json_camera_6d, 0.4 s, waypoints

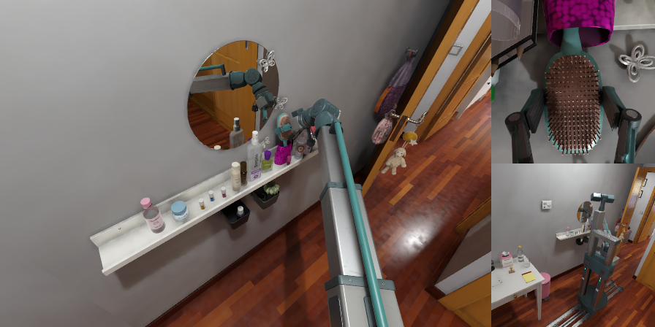R 169 -154 928, -43 9 90, -81 40 -43, 68. Base. Head 52 42. Camera 1593, 0 -74 -67
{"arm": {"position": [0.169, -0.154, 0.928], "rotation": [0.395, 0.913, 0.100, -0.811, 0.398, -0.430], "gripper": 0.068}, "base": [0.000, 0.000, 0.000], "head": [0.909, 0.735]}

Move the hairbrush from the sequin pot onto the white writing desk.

{"arm": {"position": [0.170, -0.156, 0.925], "rotation": [0.395, 0.911, 0.116, -0.811, 0.405, -0.423], "gripper": 0.058}, "base": [0.000, 0.000, 0.000], "head": [0.909, 0.735]}
